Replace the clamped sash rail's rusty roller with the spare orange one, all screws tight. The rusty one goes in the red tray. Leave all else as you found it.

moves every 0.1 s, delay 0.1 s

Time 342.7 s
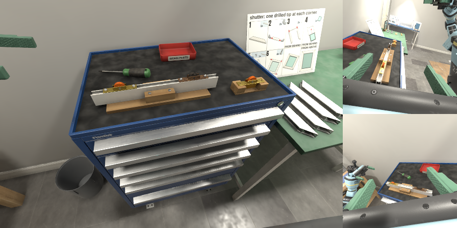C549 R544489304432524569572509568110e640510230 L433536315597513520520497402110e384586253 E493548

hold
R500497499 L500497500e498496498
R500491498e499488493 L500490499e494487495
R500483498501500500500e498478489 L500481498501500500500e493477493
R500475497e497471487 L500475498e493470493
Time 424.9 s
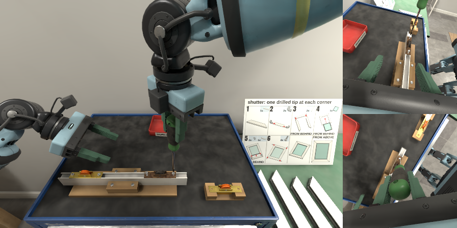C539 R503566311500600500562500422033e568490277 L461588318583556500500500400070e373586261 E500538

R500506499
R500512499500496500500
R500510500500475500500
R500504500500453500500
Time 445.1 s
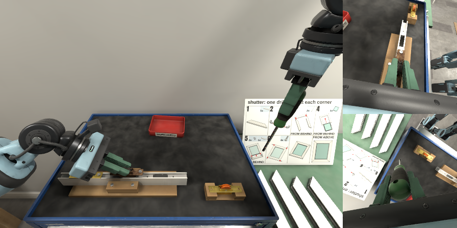C539 R568555319500600500426500432033e624529275 L470602309576565499499500400012e374589260 E500538

L497503500
hold
L500501500
hold
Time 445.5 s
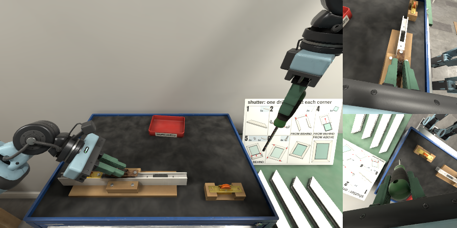C539 R568555319500600500426500432033e624529275 L467603309576565499499500400012e372588259 E500538

hold
L500500500500500500518
hold
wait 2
L500496500500500500510
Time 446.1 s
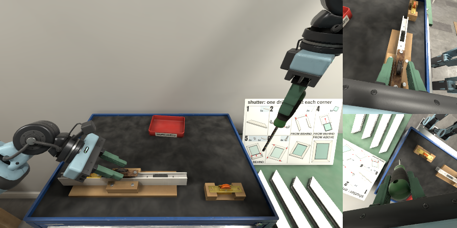C539 R568555319500600500426500432033e624529275 L467603309576565499499500400030e372588258 E500538

L500488500
L504482500
L512480499
L513484498
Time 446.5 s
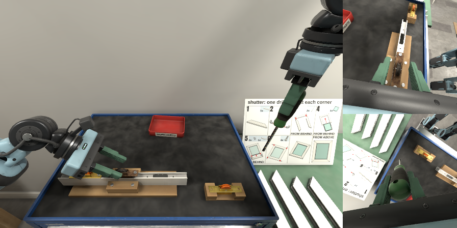C539 R568555319500600500426500432033e624529275 L468598309576565499499500400040e373587260 E500538

L507493499
hold
hold
hold
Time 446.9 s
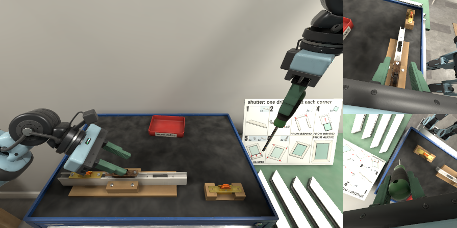C539 R568555319500600500426500432033e624529275 L471594309576565499499500400040e374587264 E500538

Le497493500
Le492483500
L500499501e490477501
Le491477501
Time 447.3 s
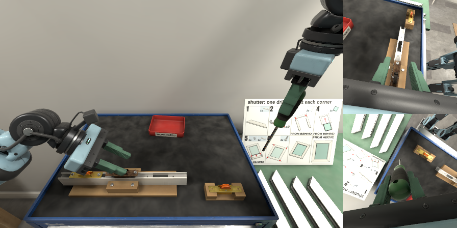C539 R568555319500600500426500432033e624529275 L471594309576565499499500400040e373583264 E500538

Le492478501
Le493479501
Le494480501
Le495480501
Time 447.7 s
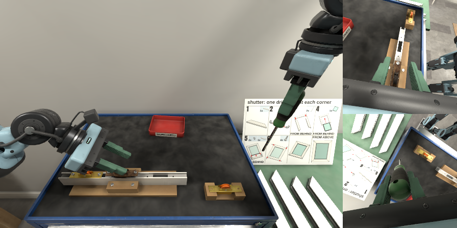C539 R568555319500600500426500432033e624529275 L471595309576564499499500400040e369574265 E500538

Le495481501
L500500499e496481501
Le497482501
Le498485501
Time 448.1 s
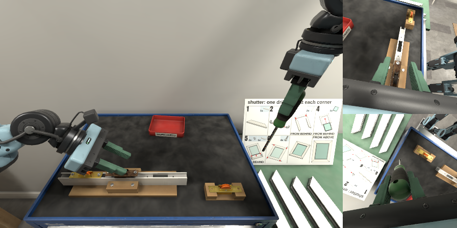C539 R568555319500600500426500432033e624529275 L471594309577564499499500400040e367565265 E500538

hold
L499500500
hold
hold
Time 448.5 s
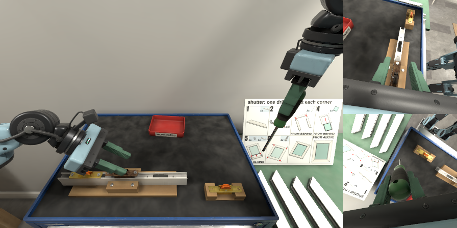C539 R568555319500600500426500432033e624529275 L471594309577564499499500400040e367561265 E500538

hold
L521501498501500500500
L542502497
L551503495
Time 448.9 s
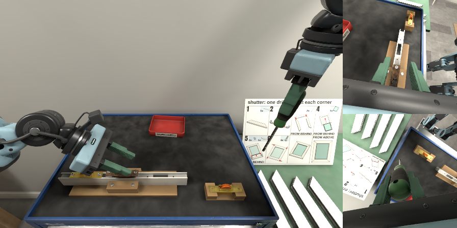C539 R568554319500600500426500432033e624529275 L477595308577564500499500400040e369562267 E500538

L549502495
L549502494e533500534
L548501495501500500500
L547502495
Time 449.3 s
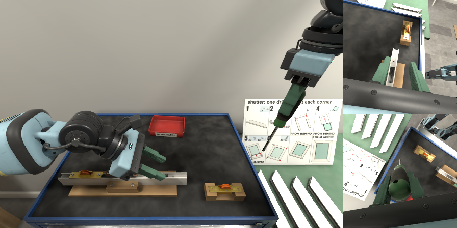C539 R568555319500600500426500432033e624529275 L499596306577564499499500400040e382564283 E500538

L548503495
L548502495
L547502495e543501523
L547502494e544501520
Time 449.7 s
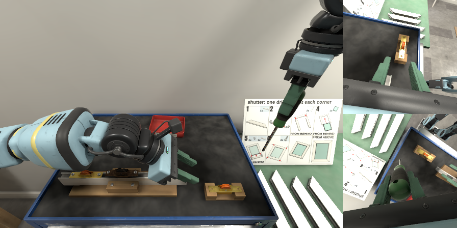C539 R568555319500600500426500432033e624529275 L520597304576565499499500400040e400565295 E500538

L545503494e544503516
L531511496
L516517498
L505512500
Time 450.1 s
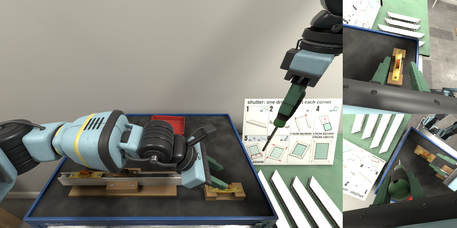C539 R568555319500600500426500432033e624529275 L536601301576565499499500400040e417567302 E500538

hold
hold
R500500500
L501501500500500500490
L508507500500499500500
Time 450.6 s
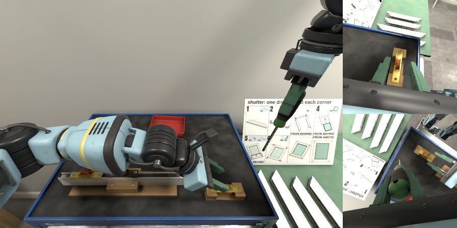C539 R568555319500600500426500432033e624529275 L537602302576565499499500400040e418569302 E500538

L514513499500499500488
L513516499
L508515500500499500500
L503513500
